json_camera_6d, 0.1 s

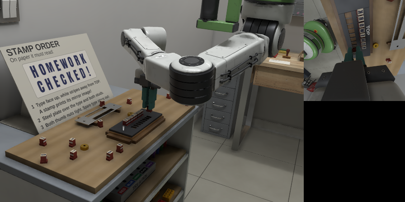R -11 13 1078, -7 93 36, -88 -22 41, 13. Base. Camera 487, 7 -93 -35
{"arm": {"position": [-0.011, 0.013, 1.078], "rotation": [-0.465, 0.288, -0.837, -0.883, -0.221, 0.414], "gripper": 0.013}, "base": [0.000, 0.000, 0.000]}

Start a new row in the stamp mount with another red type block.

{"arm": {"position": [-0.011, 0.016, 1.079], "rotation": [-0.466, 0.288, -0.837, -0.882, -0.221, 0.415], "gripper": 0.000}, "base": [0.000, 0.000, 0.000]}
